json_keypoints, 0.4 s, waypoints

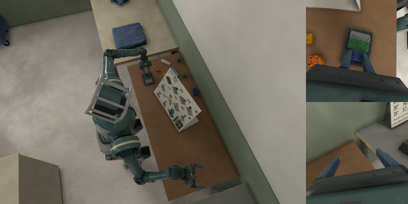R 455 -505 188, 81 -33 -48, -37 -93 1, 110. L 367 454 31, -3 -58 -81, -100 5 0, 30. Base. Camera 147 -514 1503, 12 42 -90, 95 -30 -2
{"right": {"points": [357.3, -465.1, 245.8, 478.9, -444.1, 187.6, 431.2, -565.0, 189.2]}, "left": {"points": [369.7, 523.5, 128.6, 341.5, 454.7, 31.1, 391.7, 452.4, 31.2]}, "base": [0.0, 0.0, 0.000]}

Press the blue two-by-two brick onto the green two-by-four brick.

{"right": {"points": [357.5, -464.9, 246.0, 479.1, -443.9, 187.8, 431.4, -564.8, 189.4]}, "left": {"points": [369.7, 523.6, 128.6, 336.0, 455.0, 31.1, 397.2, 452.2, 31.2]}, "base": [-0.2, 0.1, 0.000]}
